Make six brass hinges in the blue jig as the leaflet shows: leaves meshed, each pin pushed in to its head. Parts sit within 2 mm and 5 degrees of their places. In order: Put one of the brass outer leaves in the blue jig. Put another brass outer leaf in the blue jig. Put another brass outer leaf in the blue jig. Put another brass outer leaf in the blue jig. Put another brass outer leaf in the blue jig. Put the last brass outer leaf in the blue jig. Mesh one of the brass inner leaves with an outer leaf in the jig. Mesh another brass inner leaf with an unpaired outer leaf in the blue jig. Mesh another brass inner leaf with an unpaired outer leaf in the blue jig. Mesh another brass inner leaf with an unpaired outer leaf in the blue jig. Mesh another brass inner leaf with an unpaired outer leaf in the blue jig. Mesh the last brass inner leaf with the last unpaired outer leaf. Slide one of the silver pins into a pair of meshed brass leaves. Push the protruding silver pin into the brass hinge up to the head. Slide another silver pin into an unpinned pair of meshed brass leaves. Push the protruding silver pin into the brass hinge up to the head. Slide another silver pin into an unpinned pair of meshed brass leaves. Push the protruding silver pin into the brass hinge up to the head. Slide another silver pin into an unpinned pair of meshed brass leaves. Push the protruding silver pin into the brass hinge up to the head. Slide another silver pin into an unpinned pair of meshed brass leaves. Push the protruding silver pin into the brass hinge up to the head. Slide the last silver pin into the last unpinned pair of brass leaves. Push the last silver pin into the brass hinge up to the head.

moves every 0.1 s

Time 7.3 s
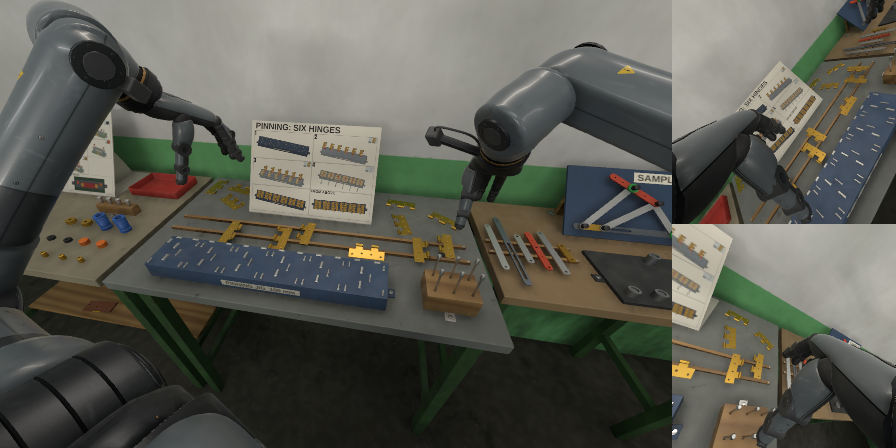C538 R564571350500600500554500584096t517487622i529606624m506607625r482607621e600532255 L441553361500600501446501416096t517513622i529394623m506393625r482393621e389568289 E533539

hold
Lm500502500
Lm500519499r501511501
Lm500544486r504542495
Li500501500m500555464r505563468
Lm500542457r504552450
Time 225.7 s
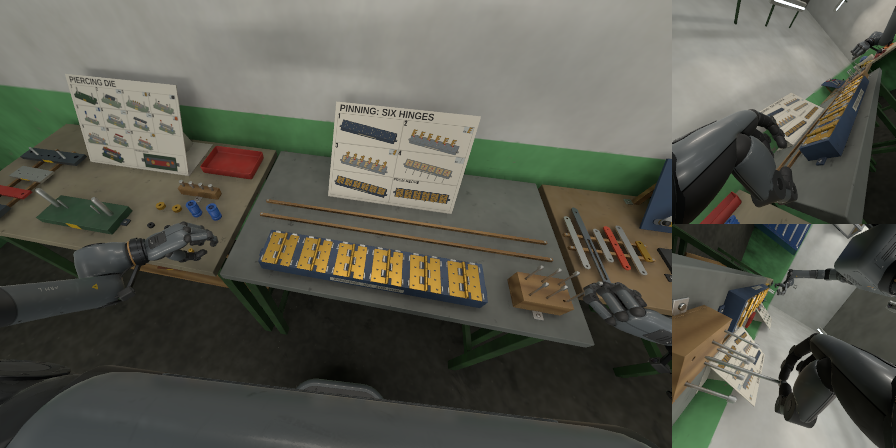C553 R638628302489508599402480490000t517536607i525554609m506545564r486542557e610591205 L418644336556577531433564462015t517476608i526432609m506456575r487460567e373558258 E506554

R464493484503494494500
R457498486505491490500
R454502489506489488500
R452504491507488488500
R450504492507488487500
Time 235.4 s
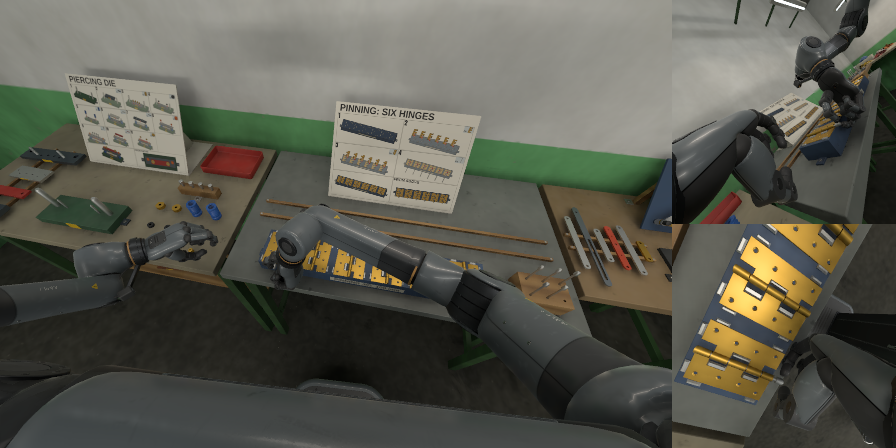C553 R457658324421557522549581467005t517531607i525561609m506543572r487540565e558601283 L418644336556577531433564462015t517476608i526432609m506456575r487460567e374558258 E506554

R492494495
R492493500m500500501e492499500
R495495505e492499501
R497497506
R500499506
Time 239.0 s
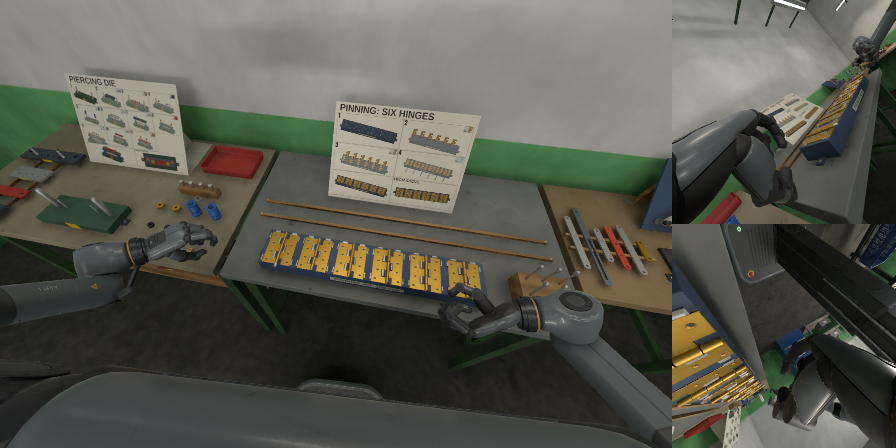C553 R563641299428509569444551434007t517530607i525563609m506544575r487541566e611589202 L418644336556577531433564462015t517476608i526432609m506456575r487460567e373558258 E506554

R554499493494510511500
R554499494494510511500
R554498494494511512500
R554498495494511512500
R552499496494511513500
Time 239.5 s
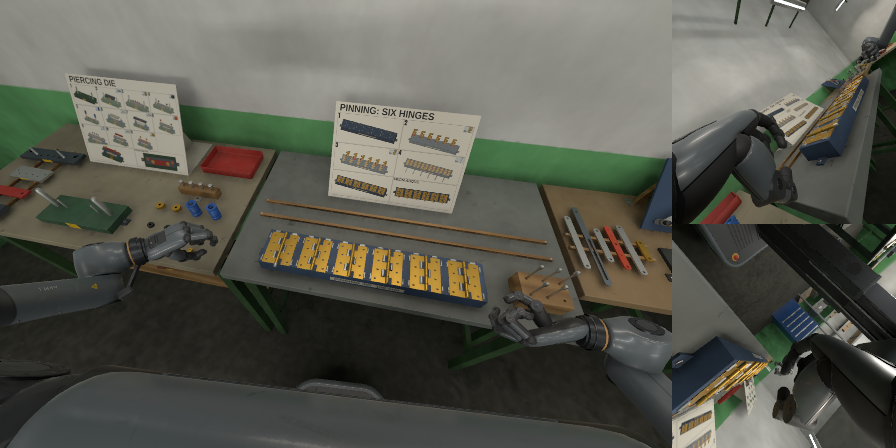C553 R592640296441504580424529442007t517530607i525563609m506544575r487541566e611587201 L418644336556577531433564462015t517476608i526432609m506456575r487460567e373558258 E506554

R551499497493511513500
R548500498493512513500
R545500499493512513500
R541501500493512513500
R537501502493512513500
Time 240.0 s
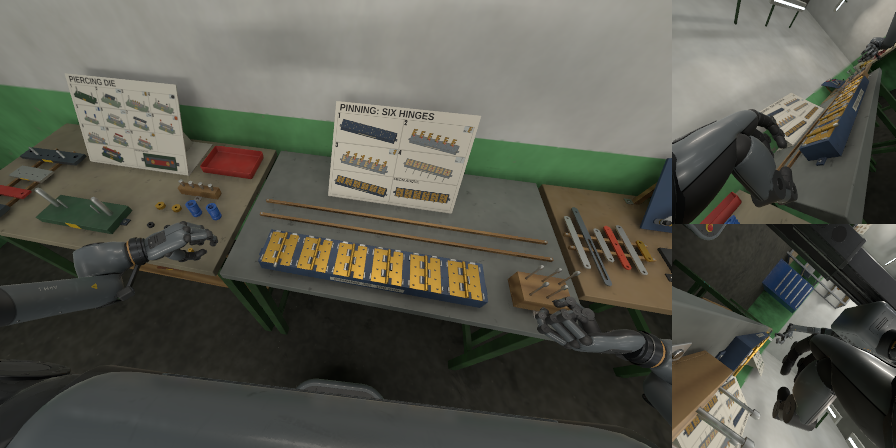C553 R616639295456503590410506456007t517530607i525563609m506544575r487541566e611590207 L418644336556577531433564462015t517476608i526432609m506456575r487460567e373557258 E506554

R532502505493511513500
R528502508493511512500
R522503510494509510500
R516503511496507507500
R510502511498504504500
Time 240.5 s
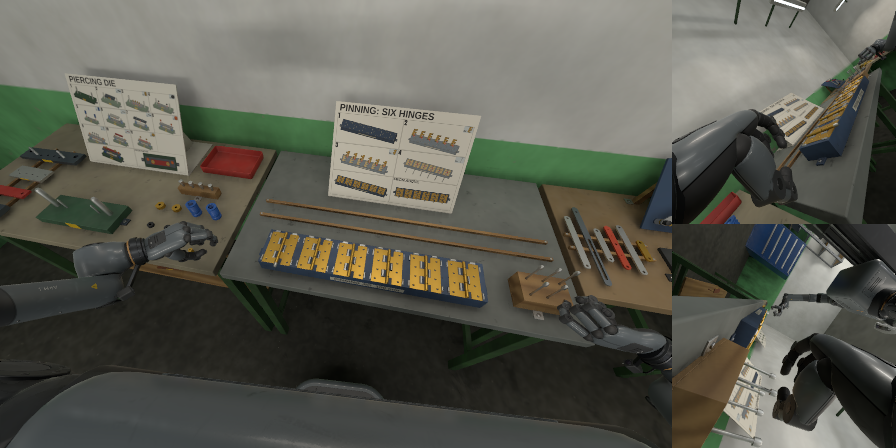C553 R632641299473506596405481475007t517530607i525563609m506544575r487541566e611595215 L418644336556577531433564462015t517476608i526432609m506456575r487460567e373557258 E506554

R505502508499502502500
R502501504
hold
hold
hold
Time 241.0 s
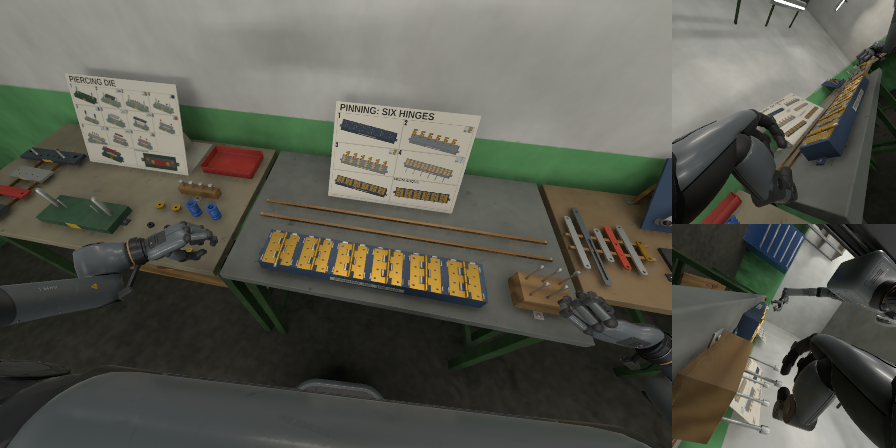C553 R633641301475507596405479476007t517530607i525563609m506544575r487541566e611596218 L418644336556577531433564462015t517476608i526432609m506456575r487460567e373557258 E506554

hold
hold
hold
R497499502
R494498505499501499500
R493498507
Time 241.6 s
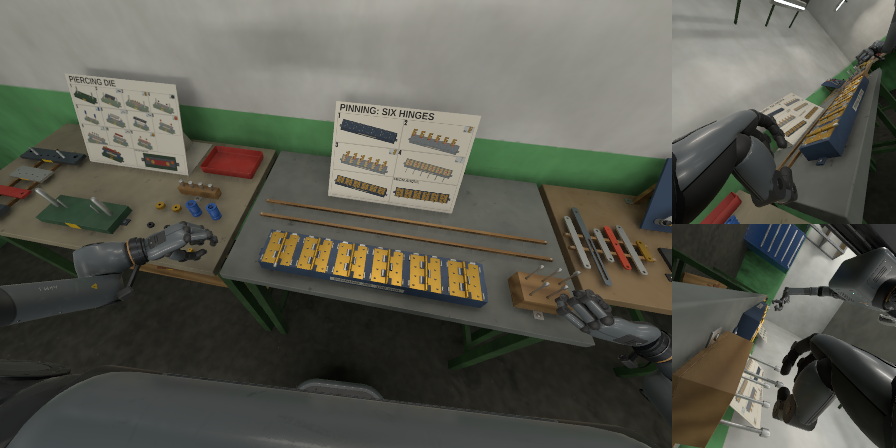C553 R632641303475508597405479478007t517530607i525563609m506544575r487541566e610595217 L418644336556577531433564462015t517476608i526432609m506456575r487460567e373558258 E506554

R494499509
R496500508
R498500506
R499500504
hold
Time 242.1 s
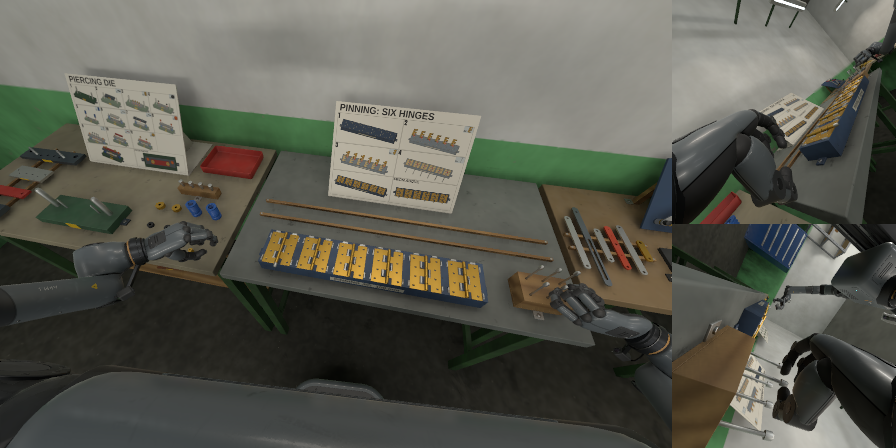C553 R630641306476508597405479478007t517530607i525563609m506544575r487541566e610596217 L418644336556577531433564462015t517476608i526432609m506456575r487460567e373557258 E506554

hold
hold
Rt500505500i499495500
hold
Ri499495500
Rt500502500i499495500
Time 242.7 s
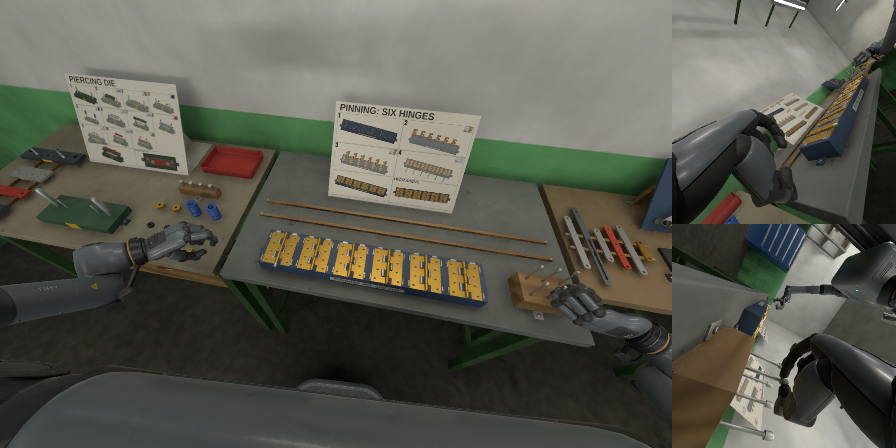C553 R630641306476508597405479478000t517534607i525558609m506544575r487541566e610596217 L418644336556577531433564462015t517476608i526432609m506456575r487460567e373558258 E506554

Rt500502500i499495500
Rt500502500i499495500
Rt500500499i500499499
Rt501502498i500497497m500500498r500500499
Rt502505497i500495496m500500497r500500497
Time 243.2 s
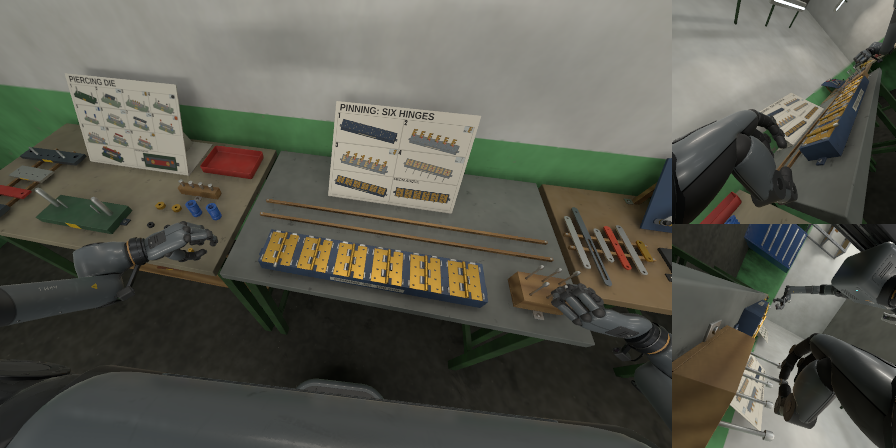C553 R630641306476508597405479478000t517534607i525555608m506544574r487541566e610596217 L418644336556577531433564462015t517476608i526432609m506456575r487460567e373557258 E506554

Rt501506497m500500497
Rt501507498i500494498m500500497r500500497
Rm500500497r500500497
Rm500500497
Ri500493496m500500497r500500497
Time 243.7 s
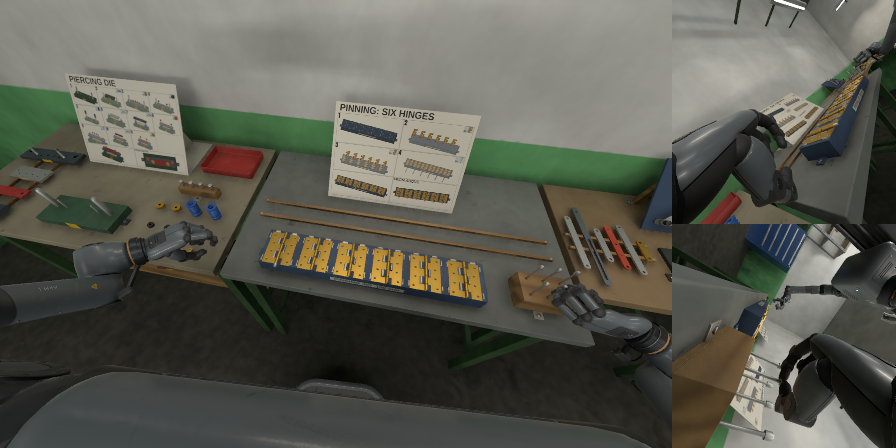C553 R630641306476508597405479478000t517536607i525554609m506544569r487541561e610596217 L418644336556577531433564462015t517476608i526432609m506456575r487460567e373557258 E506554

Rt501506497m500500497
R500497500m500500497r500501497
R500493500
R500486499m500501498r500501498
R500477499
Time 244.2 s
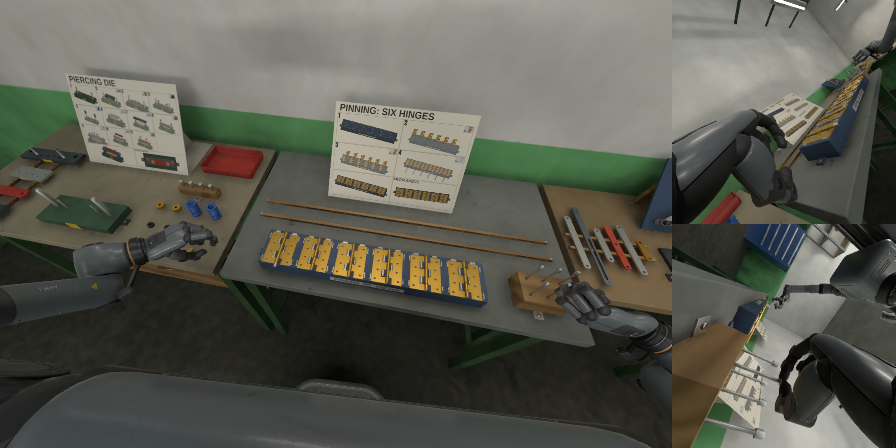C553 R630637306476508597405479478000t517536607i525554609m506544565r487542557e611594215 L418644336556577531433564462015t517476608i526432609m506456575r487460567e373557258 E506554

R499473498
R496476496m500501499r500501499
R489481491501499498500
R478486485502497496500
R468493483504494494500
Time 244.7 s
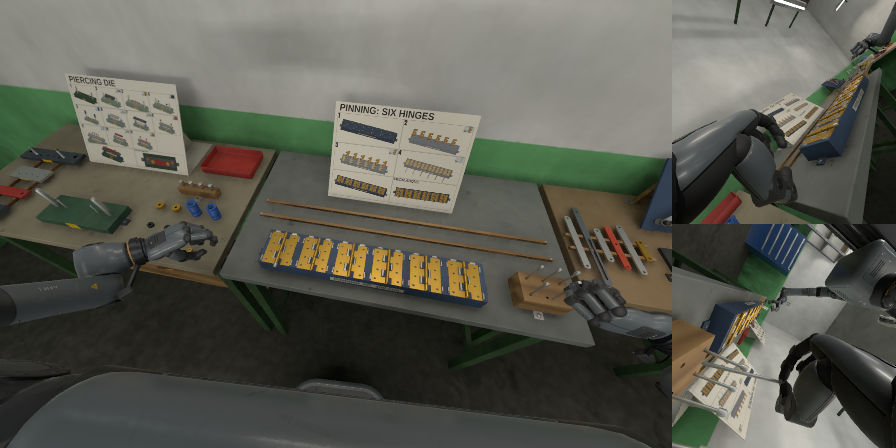C553 R623626301473508596405484475000t516536607i525554609m506546564r486543556e612588203 L418644336556577531433564462015t517476608i526432609m506456575r487460567e373558258 E506554

R462499484506491491500
R458502487507489489500
R456504490507488488500
R454505492507488487500
R453505492507488487500
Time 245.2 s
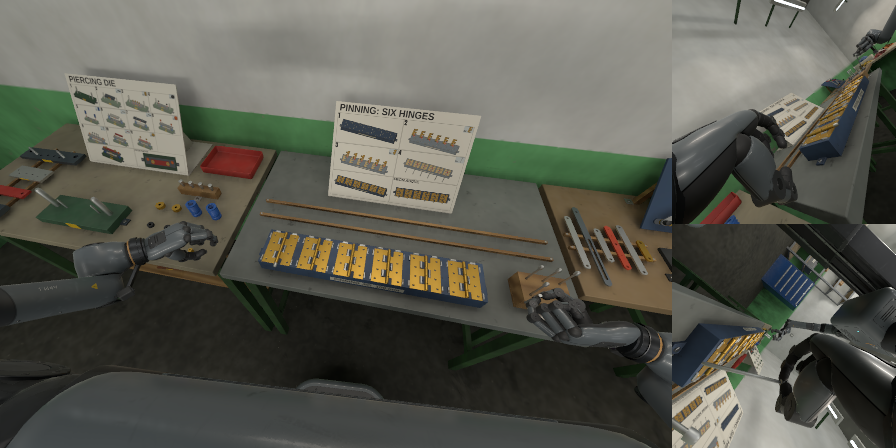C553 R602627296458504591410506458000t517536607i525554609m506546564r486543556e609585194 L418644336556577531433564462015t517476608i526432609m506456575r487460567e373557258 E506554

R451505492507488487500
R449505494506488487500
R448506495506488487500
R448507496507488487500
R448508497507488488500
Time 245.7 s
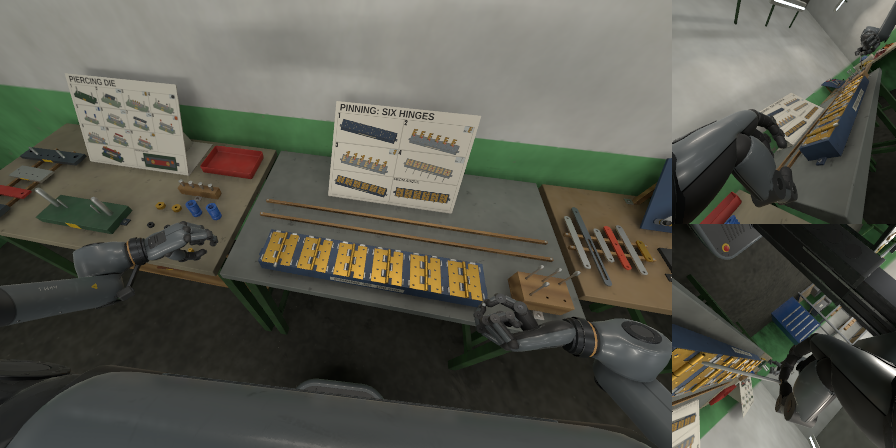C553 R571631292438506579428535441000t517536607i525554609m506546564r486543556e608583190 L418644336556577531433564462015t517476608i526432609m506456575r487460567e373557258 E506554

R448508497506489488500
R448509498506489487500
R448510498506489487500
R448510499506488488500
R448510500506488487500e504511523
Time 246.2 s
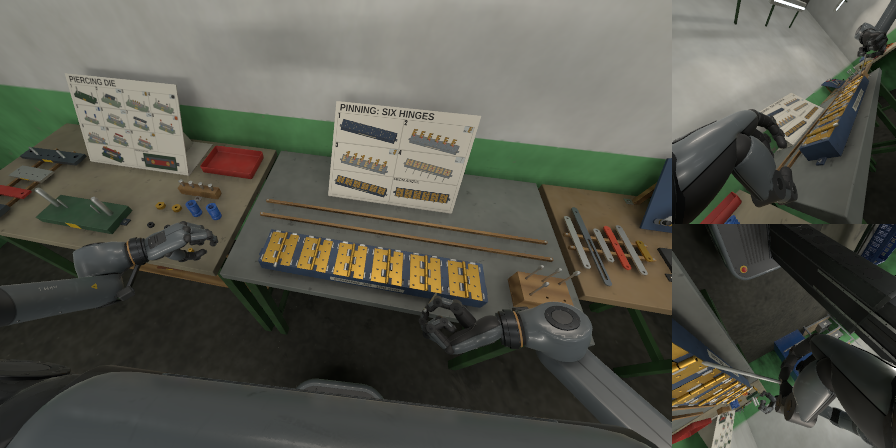C553 R542636291425513565452557433000t517536607i525554609m506546564r486543556e609586196 L418644336556577531433564462015t517476608i526432609m506456575r487460567e373558258 E506554

R448511501506488487500
R448512501506489487500
R450513501506489486500
R452512502506488486500
R454512503506488486500e491524544
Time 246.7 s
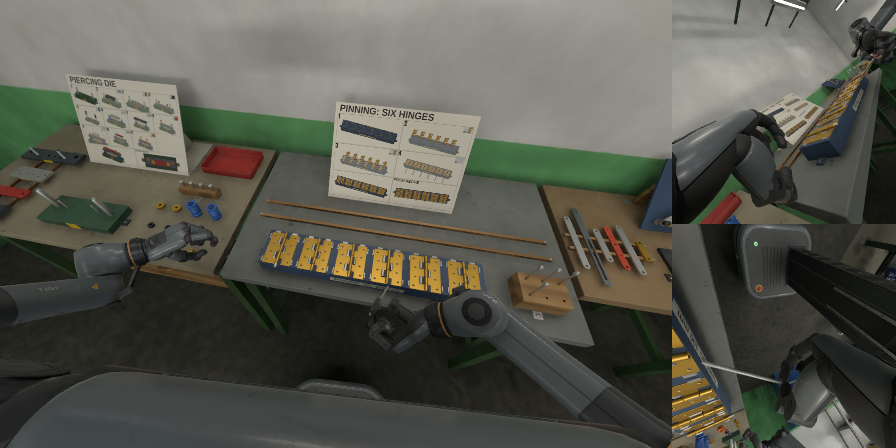C553 R515644292417525551482573434000t516536607i525554609m506546564r486543556e610595214 L418644336556577531433564462015t517476608i526432609m506456575r487460567e373558258 E506554

R456513503506488486500e485526544
R458513503506488486500
R460512504506488487500
R463512504506488487500
R467512504507488486500
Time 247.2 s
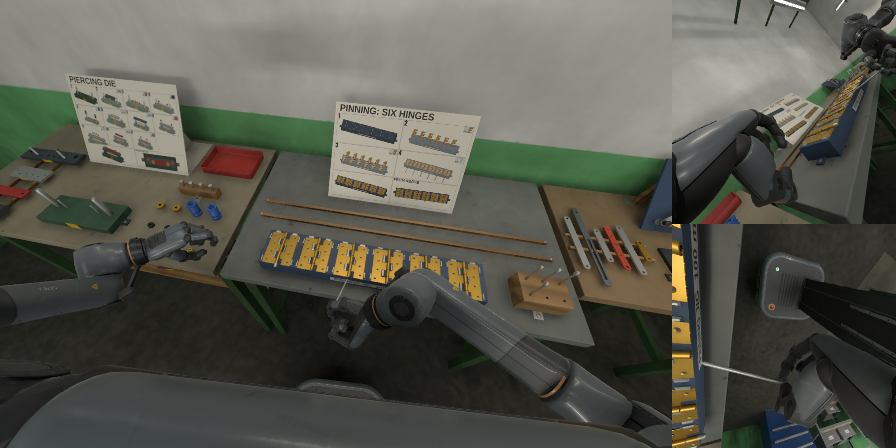C553 R493651293416540536514581444000t516536607i525554609m506546564r486543556e600607237 L418644336556577531433564462015t517476608i526432609m506456575r487460567e374558258 E506554

R470512504507488486500
R473512504506489487500
R476511505506489487500
R478509507506490489500
R482507507504493492500
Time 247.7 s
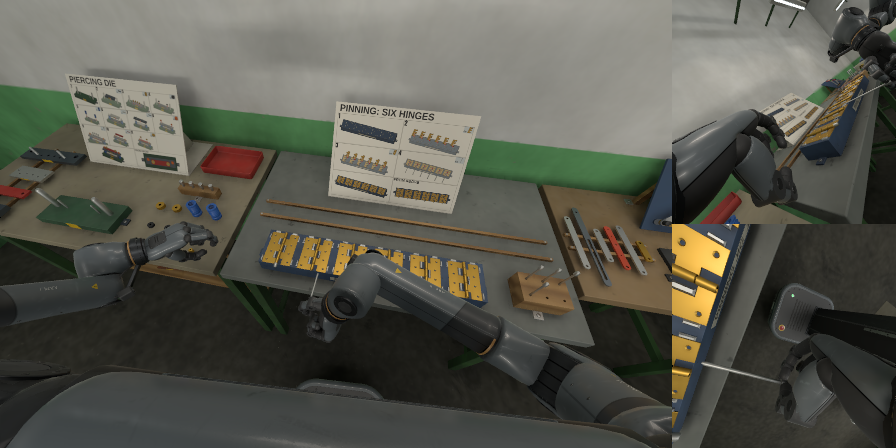C553 R480657296420554525542581459000t516536607i525554609m506546564r486543556e586611256 L418644336556577531433564462015t517476608i526432609m506456575r487460567e374558258 E506554

R488504505502496495500e483503512
R494501503
R498500501
R500500500500500500500
Rt502505498i499492495
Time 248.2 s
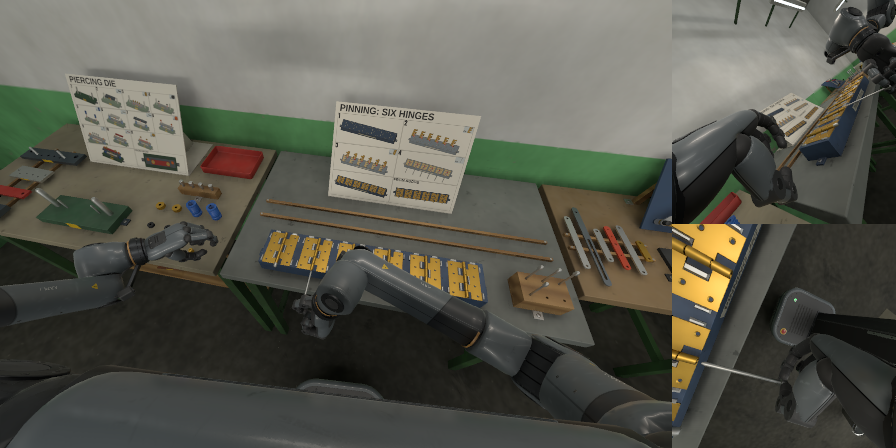C553 R477658297421557524546580461000t516536607i525554609m506546564r486543556e581611259 L418644336556577531433564462015t517476608i526432609m506456575r487460567e373558258 E506554

hold
hold
hold
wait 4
R499502500
hold
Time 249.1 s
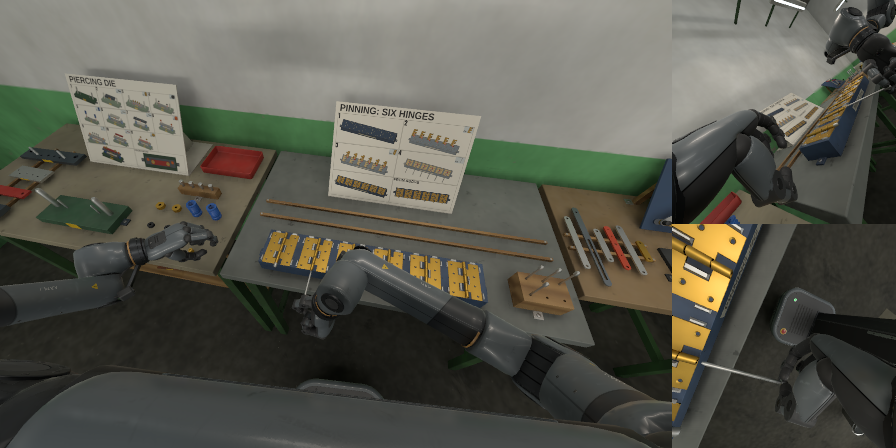C553 R477659297421557524546580461000t517536607i525553609m506546564r486543556e581612259 L418644336556577531433564462015t517476608i526432609m506456575r487460567e374558258 E506554

R500501501
R501500503
R501500504
R501500503
R500500502
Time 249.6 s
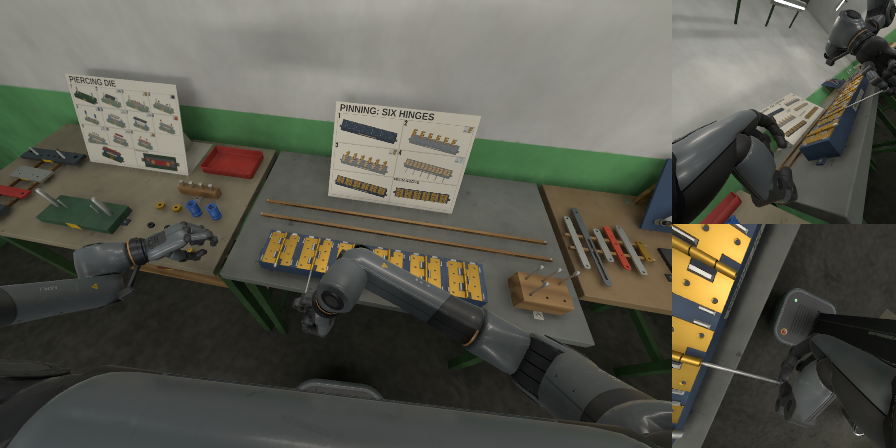C553 R477659299421557524546580461000t517536607i525553609m506546564r486543556e581611260 L418644336556577531433564462015t517476608i526432609m506456575r487460567e374558258 E506554

R500500502
R501500502
R501500503
R501500503
R500499503
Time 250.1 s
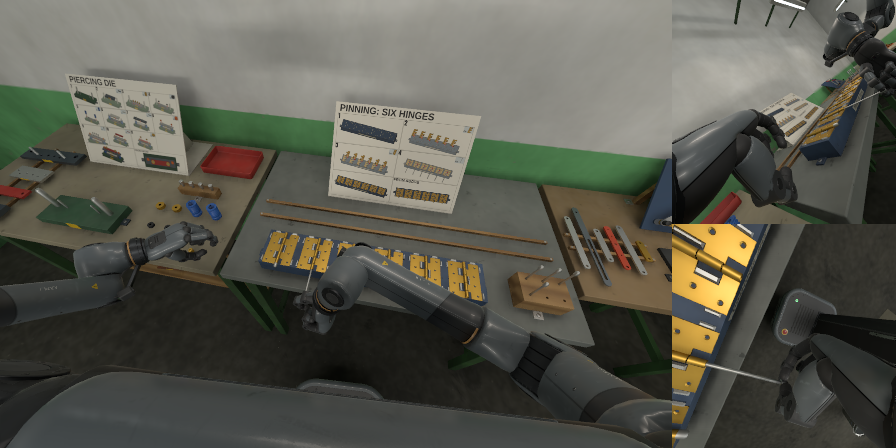C553 R478659300421557524546580461000t517536607i525553609m506546564r486543556e581611260 L418644336556577531433564462015t517476608i526432609m506456575r487460567e373558258 E506554

hold
hold
hold
R501500503
R502500508
R503499516
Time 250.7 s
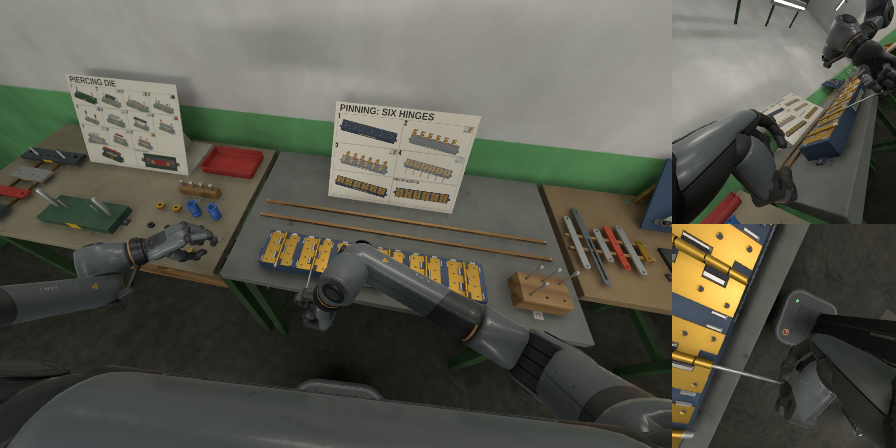C553 R478659302421557524546580461000t517536607i525553609m506546564r486543556e580611261 L418644336556577531433564462015t517476608i526432609m506456575r487460567e374558258 E506554

R504498523499500500500
R505498527498501501500
R505499528
R505498527499500500500
R504498525499500500500
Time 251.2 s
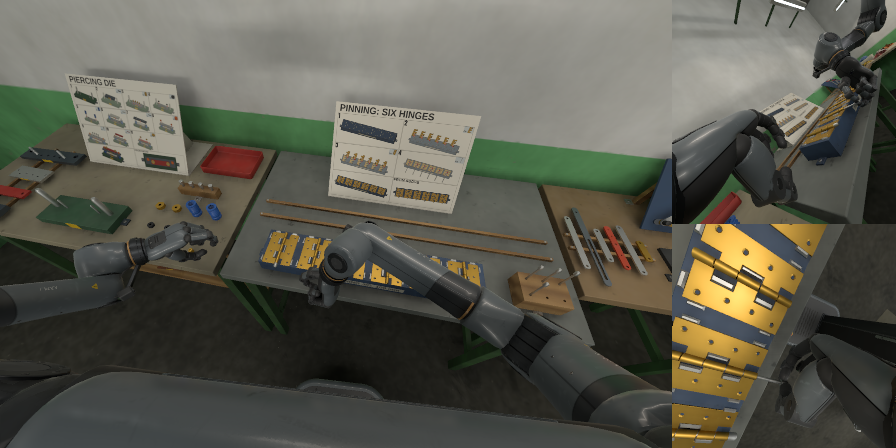C553 R480658314421557523545579459000t517536607i525553609m506546564r486543556e578608267 L418644336556577531433564462015t517476608i526432609m506456575r487460567e374558258 E506554

R503499519
R503500512
Re498501499
R500499501
hold
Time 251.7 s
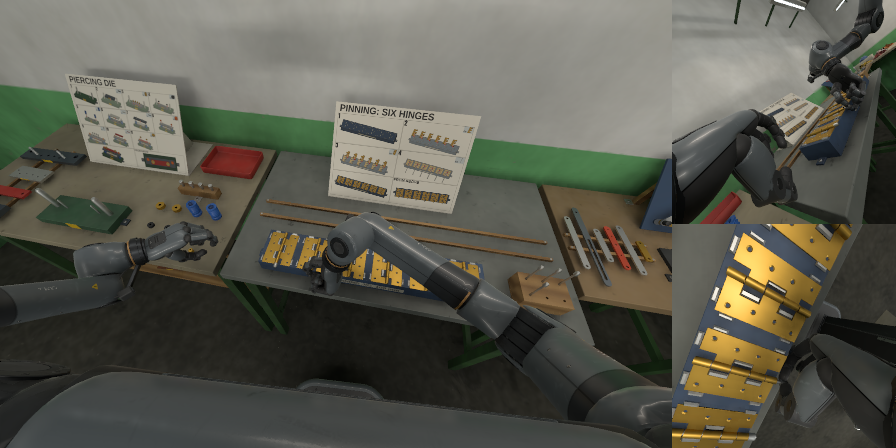C553 R482658321421557523545579458000t517536607i525553609m506546564r486543556e577608269 L418644336556577531433564462015t517476608i526432609m506456575r487460567e374558258 E506554

hold
R500500500t502504499i500494496
Rt501501500i500498499
Rt500499500i500501500
Rt500499500
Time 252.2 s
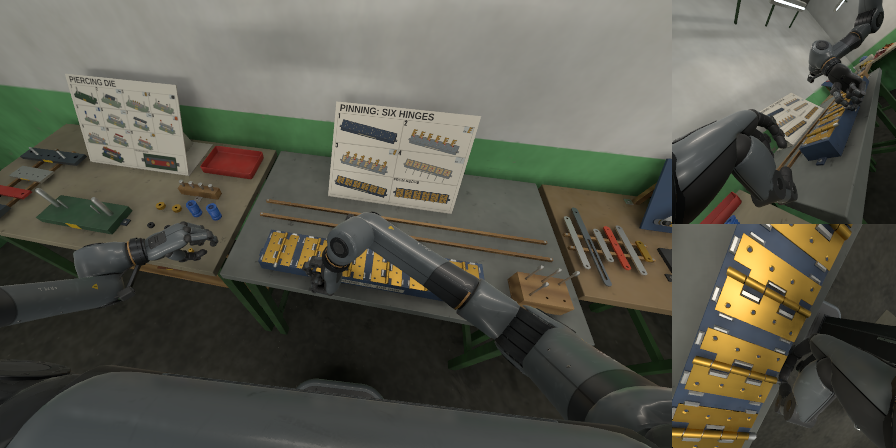C553 R482658321421557523545579458000t517535607i525555609m506546564r486543556e577608269 L418644336556577531433564462015t517476608i526432609m506456575r487460567e373558258 E506554

Rt500498500i500502500
Rt500497500i500502500
Rt500495500i501504500
Rt500497500
Rt500500499i500503500m500500501r500500501
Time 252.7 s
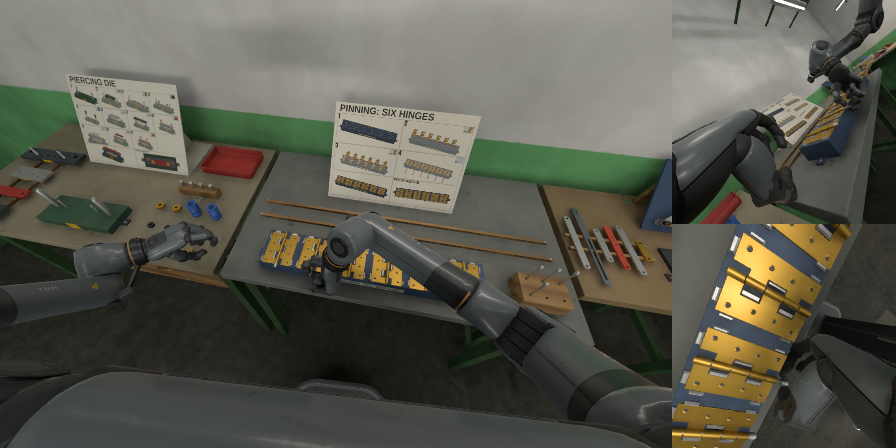C553 R482658321421557523545579458005t517531607i525559609m506546564r486543556e577608269 L418644336556577531433564462015t517476608i526432609m506456575r487460567e374558258 E506554

Rt500501500i500503500m500499505r500499505
R500500499m500498507
R499500494m500499508r500499505
R497499489r500499505
R495496489m500500504r500499505
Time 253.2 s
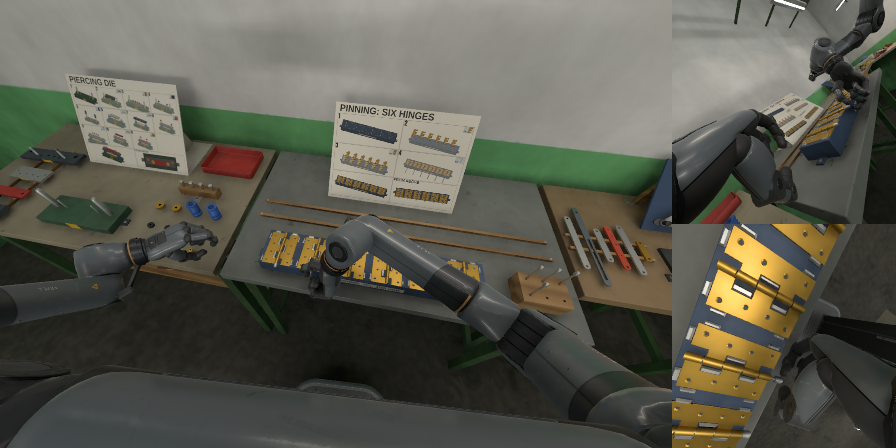C553 R481658318421557523545579458005t517532607i525561609m506544573r487541564e577608268 L418644336556577531433564462015t517476608i526432609m506456575r487460567e374558258 E506554

R493494494499500500500
R493493501
R495495506
R498497508
R501499508
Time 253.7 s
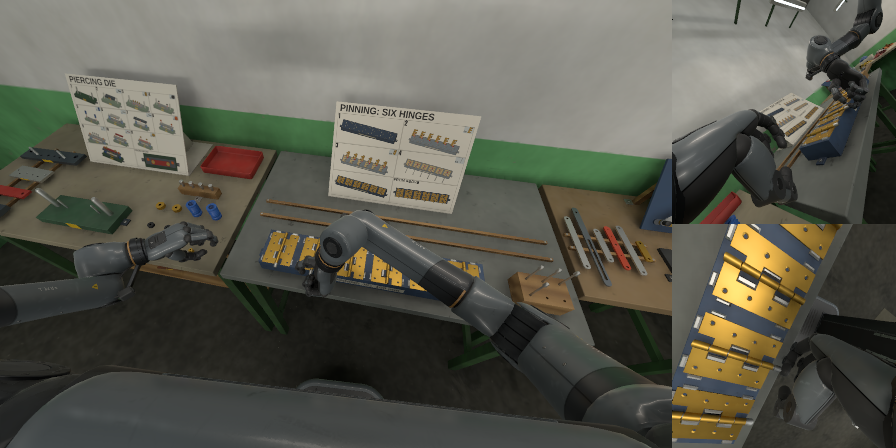C553 R478655320421557522545579457004t517532607i525561609m506544574r487541566e575607270 L418644336556577531433564462015t517476608i526432609m506456575r487460567e374558258 E506554

R502500506
R501500504
hold
Rt501500500
hold
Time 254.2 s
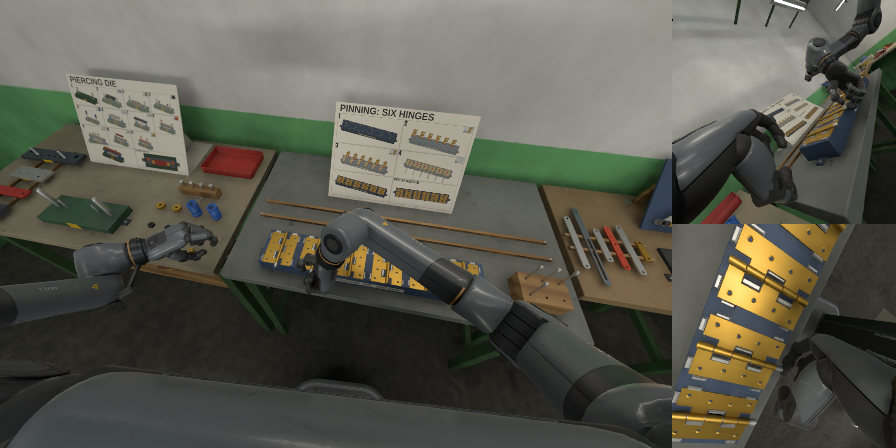C553 R478655321421557522545579457005t517532607i525562609m506544574r487541566e575607272 L418644337556577531433564462015t517476608i526432609m506456575r487460567e374558258 E506554

Ri500499499
R502500502t500498500i500501499
R505498500500501501500
R510497497
R518495493499503504500i500501500
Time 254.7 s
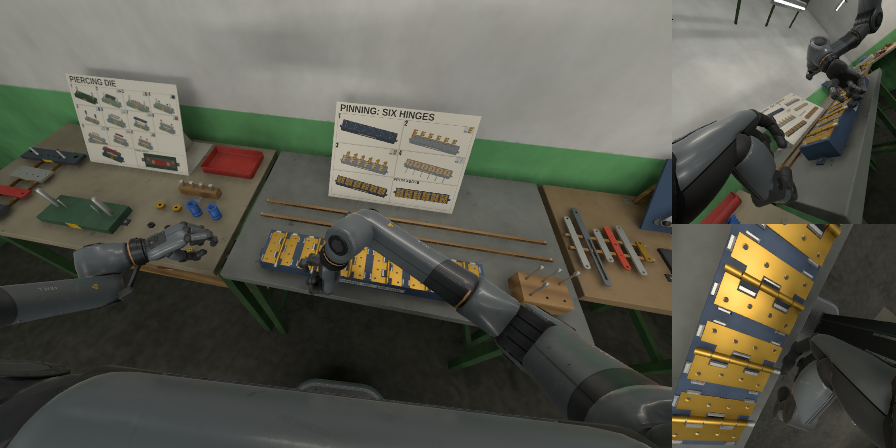C553 R481654320420556523543579456007t517530607i525563608m506544574r487541566e577607270 L418644336556577531433564462015t517476608i526432609m506456575r487460567e374558258 E506554

R524493489497506507500
R529493486495509509500e528506467
R533493485494510511500e529505460
R537493485493511513500
R539493486493511513500i500499500
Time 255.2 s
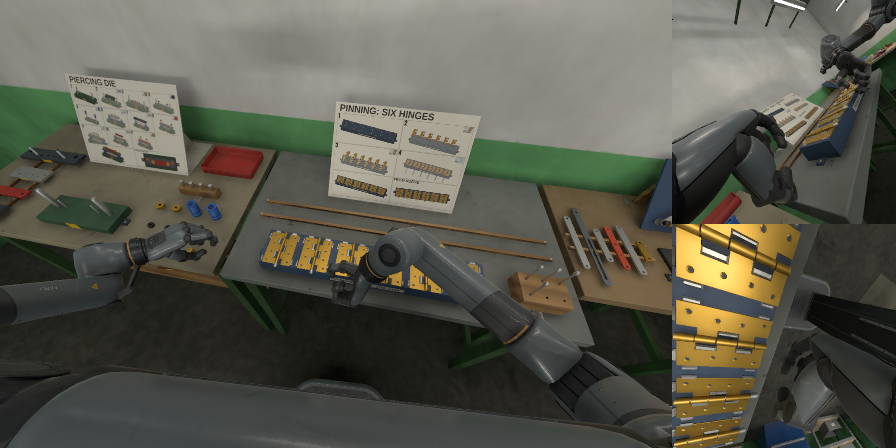C553 R498650313416543533518580443008t517530607i525564609m506544574r487541566e592609252 L418644336556577531433564462015t517476608i526432609m506456575r487460567e374558258 E506554

R542494486493511513500
R545494487494512514500
R547494487494512514500e520490447
R549494486493512513500e515488449
R550494487493512513500
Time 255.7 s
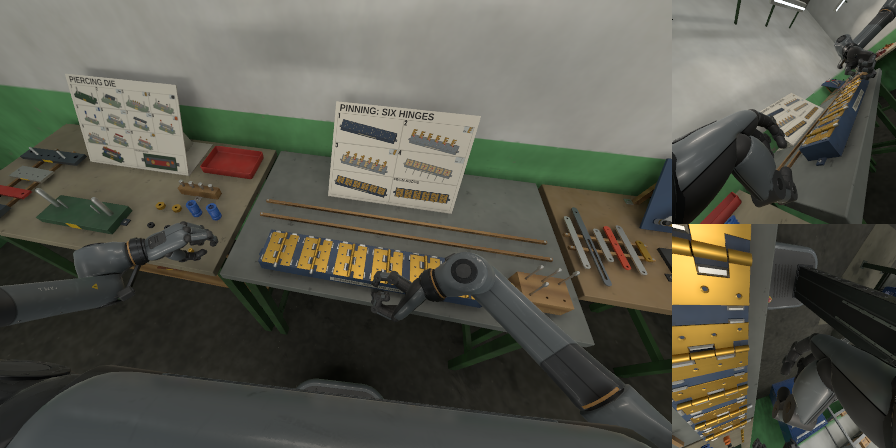C553 R520646307416529546489574433007t517530607i525563609m506544574r487541566e604604226 L418644336556577531433564462015t517476608i526432609m506456575r487460567e373558258 E506554

R552495488494512513500
R552496489494511513500
R553496489494511513500
R553496489494512513500e497491468
R553497490494512513500e495493473
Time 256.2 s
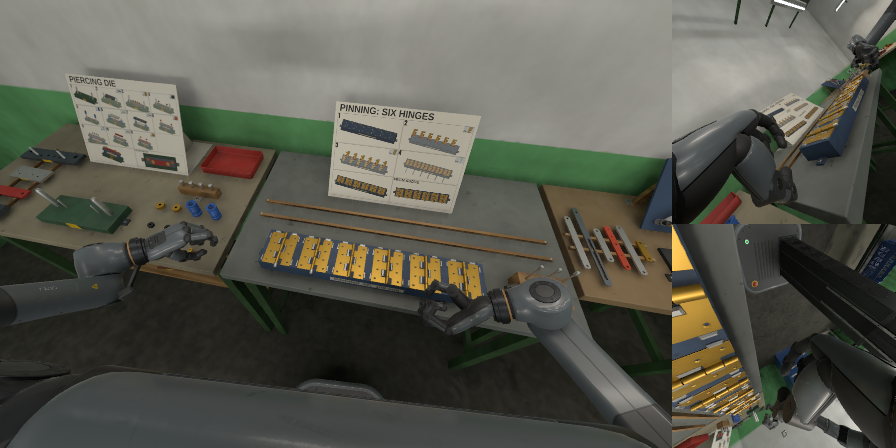C553 R551642300423516562456558431007t517530607i525563609m506544574r487541566e607596206 L418644336556577531433564462015t517476608i526432609m506456575r487460567e373558258 E506554

R553497491494512513500e495494479
R553497492494512513500
R553497492494512513500
R553497492494512514500
R551498493493512514500
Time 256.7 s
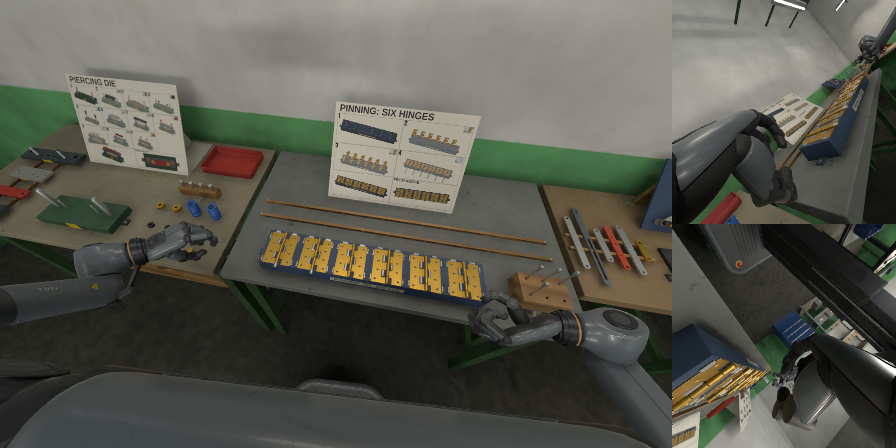C553 R580640296436507576430536438007t517530607i525563609m506544574r487541566e605593198 L418644336556577531433564462015t517476608i526432609m506456575r487460567e373558258 E506554

R549499495493512513500
R546498496494512513500
R544498497494512513500
R541499498493512513500
R538500500493512513500
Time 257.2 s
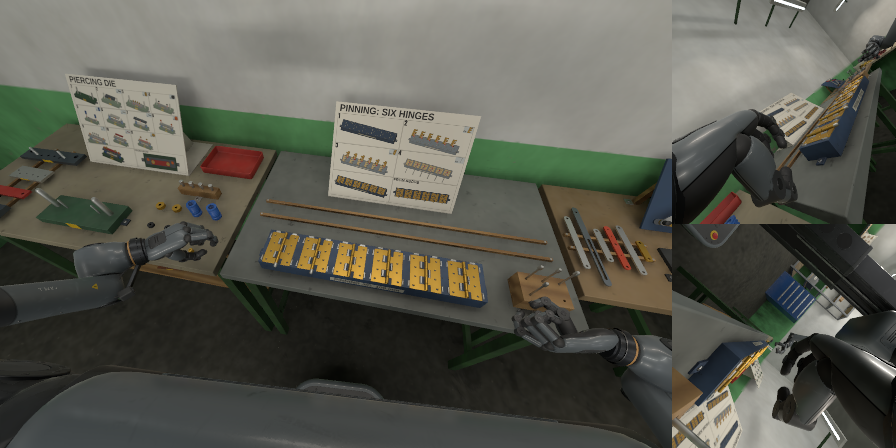C553 R604639294453504588413510453007t517530607i525563609m506544574r487541566e605594199 L418644336556577531433564462015t517476608i526432609m506456575r487460567e373558258 E506554

R534500501494511513500
R531500502494511513500
R527501505494512512500
R522502508494511511500
R517502511495509509500
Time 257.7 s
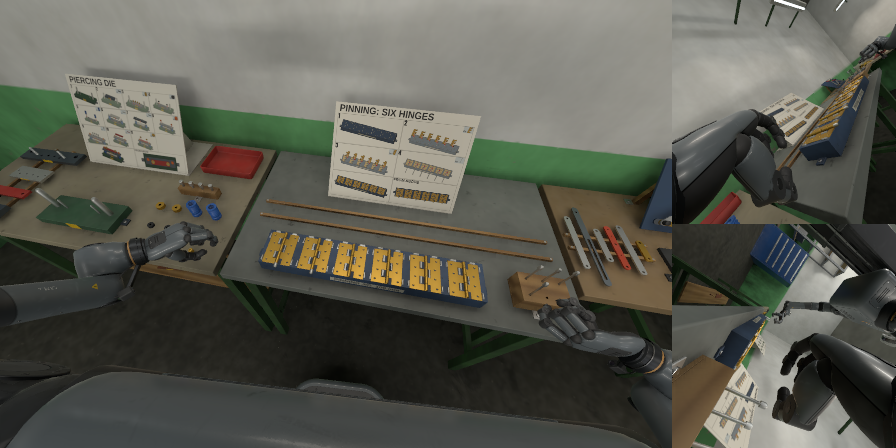C553 R619640297470506595405485471007t517530607i525563609m506544574r487541566e605597204 L418644336556577531433564462015t517476608i526432609m506456575r487460567e373558258 E506554

R513503512496507507500
R508502511497505505500
R504502508
R501501504
hold
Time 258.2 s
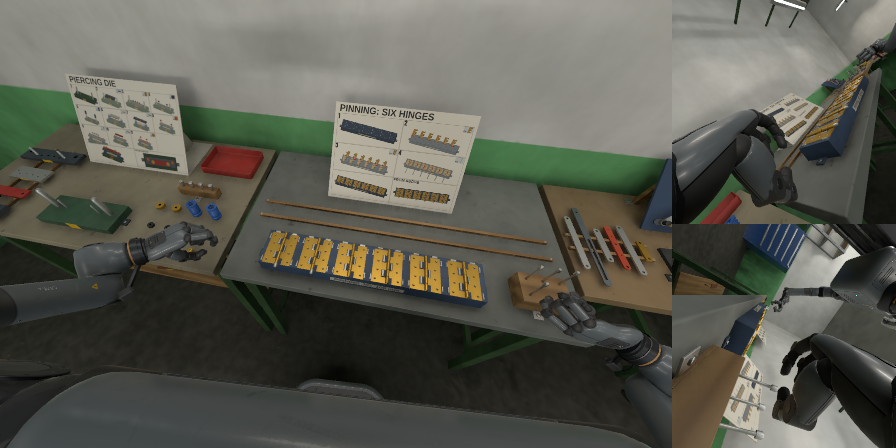C553 R623641301476507597405479478007t517530607i525563609m506544574r487541566e605599208 L418644336556577531433564462015t517476608i526432609m506456575r487460567e373558258 E506554

hold
hold
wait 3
R499500504
R498500509
R497500513499500499500
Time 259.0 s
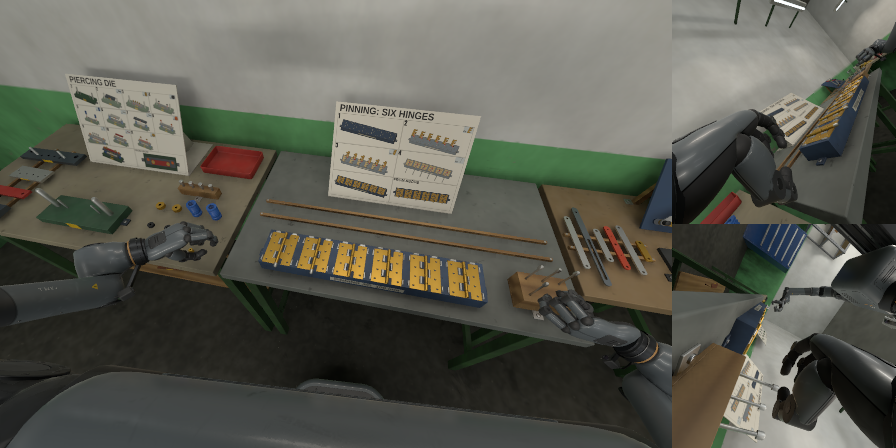C553 R622641303476507597405479477007t517530607i525563609m506544574r487541566e605599209 L418644336556577531433564462015t517476608i526432609m506456575r487460567e373558258 E506554

R496500514
R497500511
R498500507
hold
hold
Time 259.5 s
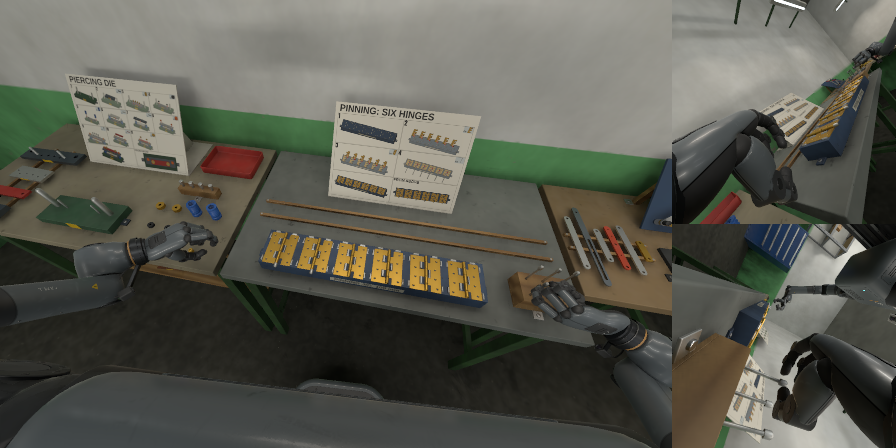C553 R621641308476508597405480478007t517530607i525563609m506544574r487541566e605600212 L418644336556577531433564462015t517476608i526432609m506456575r487460567e373558258 E506554

hold
R500500500t500504500i500496500
hold
Ri500495500
Rt500503500i500495500
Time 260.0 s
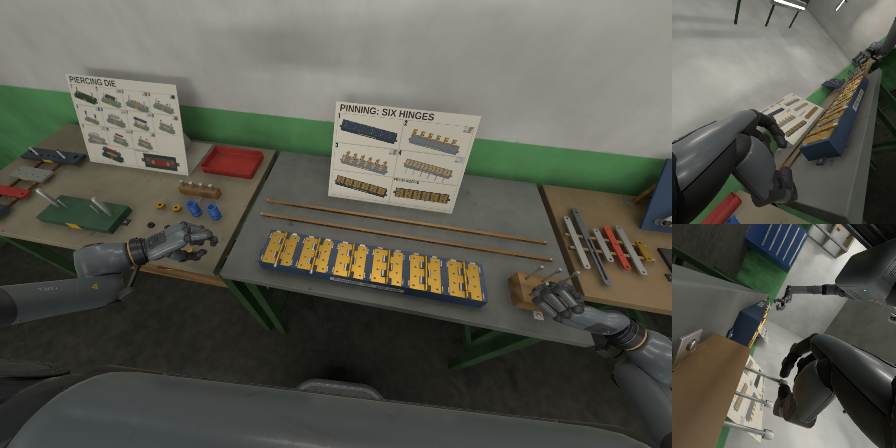C553 R621641308476508597405480478001t517533607i525558609m506544574r487541566e605600212 L418644336556577531433564462015t517476608i526432609m506456575r487460567e373558258 E506554

Ri500495500
Rt500503500i500495500
Rt500503500i500495500
Rt500499500i500499500
Rt501502498i500497497m500500499r500500499
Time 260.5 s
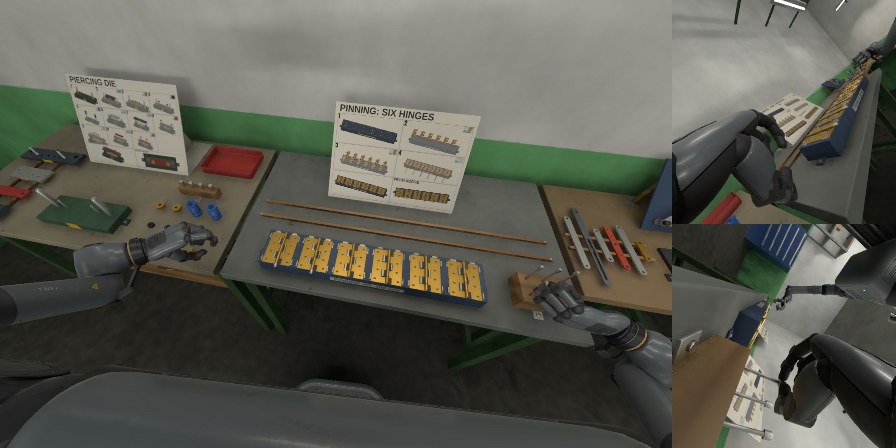C553 R621641308476508597405480478000t517534608i525554610m506544574r487541566e605600212 L418644336556577531433564462015t517476608i526432609m506456575r487460567e374558258 E506554

Rt501505497i500495496m500500497r500500497
Rt501507497i500495496
Ri500493496m500500497r500500497
Rm500500497r500500497
Rm500500497
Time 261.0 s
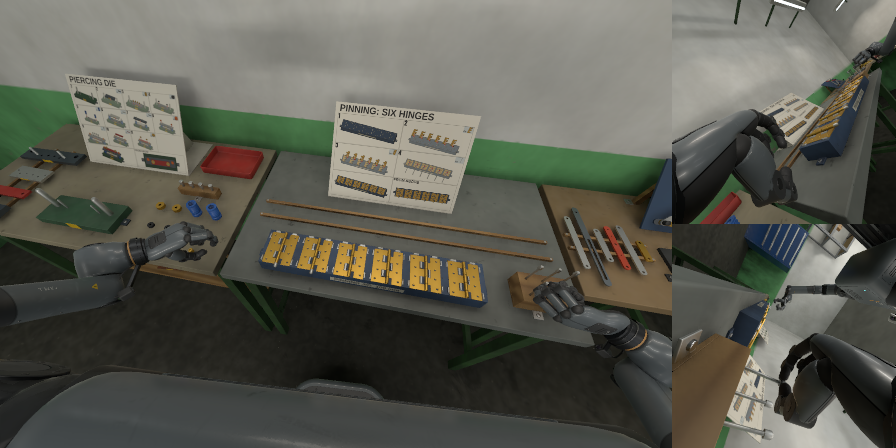C553 R621641308476508597405480478000t517535607i525554609m506544570r487541562e605600212 L418644336556577531433564462015t517476608i526432609m506456575r487460567e373558258 E506554

Rm500500497r500500497
R500497500
R500493500m500500497r500501497
R500485500
R500477500
